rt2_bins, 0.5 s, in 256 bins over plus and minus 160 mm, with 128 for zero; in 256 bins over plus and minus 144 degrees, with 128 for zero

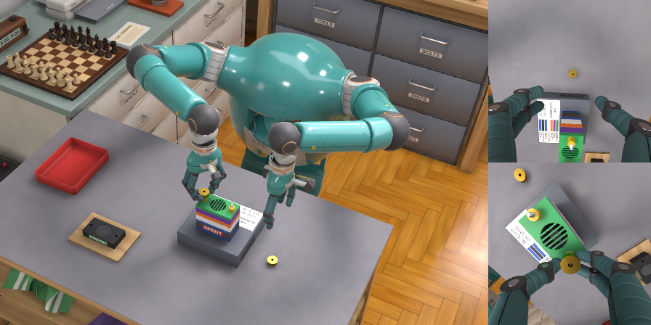R 546 -71 169, 0 0 -100, 73 -68 0, 17, tips 0 -18 145, 12 17 146, -12 16 146. L 565 126 188, 1 1 -100, 99 -14 0, 71, tips 0 45 146, 12 -44 147, -12 -44 146. Base. Camera 1637 357 1366, -70 -21 -68, -32 95 3

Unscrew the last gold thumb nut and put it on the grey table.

0 127 128 129 128 128 181 251 128 132 126 128 125 126 128 125 127 128 128 128 128 128 128 110 128 128 128 128 128 128 128 128 128 128 128 128
